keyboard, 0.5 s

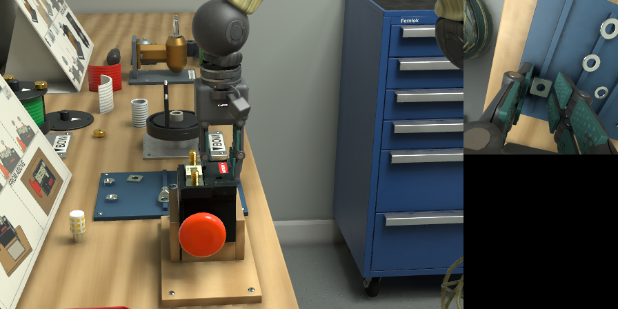R -15 493 1147, 0 100 0, -99 0 -12, 30. Camera 525, 0 38 93, 100 0 0

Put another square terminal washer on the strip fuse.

> x27
